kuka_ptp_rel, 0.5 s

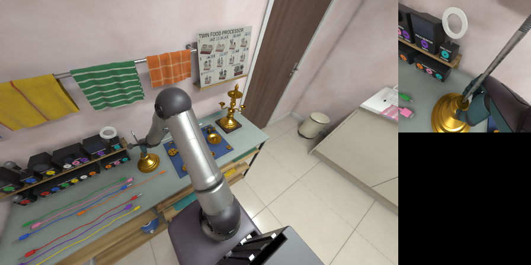R joints -3 45 11 102 -22 -6 34, 600 171 950, -1 29 -96, 100 5 0, 22, tips 14 19 124, 15 68 125, 6 45 62, -10 42 56, -22 42 51. Torso joints 770. Base. Camera 11 113 1655, 58 -35 -74, -52 -86 0

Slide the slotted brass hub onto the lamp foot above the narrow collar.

PTP_REL {A1 -0.17, A2 0.10, A3 -0.15, A4 0.01, A5 0.09, A6 -0.13, A7 0.00}
GRIP(32.7)
SET_thumb({thumb_x 1.8, thumb_y -5.3, thumb_z 0.1})
SET_index({index_x 0.0, index_y 12.0, index_z 0.2})
SET_middle({middle_x 0.0, middle_y -1.0, middle_z 6.1})
SET_ring({ring_x 0.5, ring_y -0.8, ring_z 5.8})
SET_little({little_x -0.5, little_y -1.1, little_z 3.4})
